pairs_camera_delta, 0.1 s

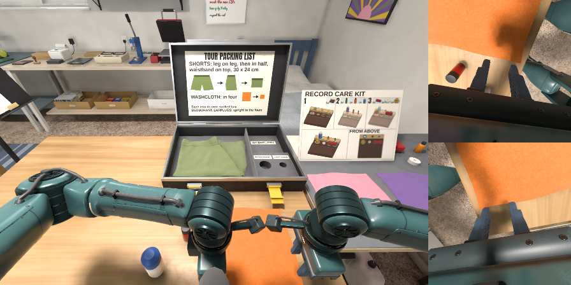R 193 267 421, -1 78 63, 0 -63 78, 33. L -4 266 415, 0 77 63, 0 63 -77, 34. Base. Head 0 38. Camera 1349, 0 -79 -62

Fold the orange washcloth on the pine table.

R: position x=+3 y=+36 z=-12 rotation rx=-0.8 ry=-0.1 rz=+0.1 | L: position x=+3 y=+35 z=-13 rotation rx=-1.0 ry=-0.1 rz=-0.1 | base forward=+0 left=+0 turn_left=+0.0 | head pan=+0.1 tilt=+0.0
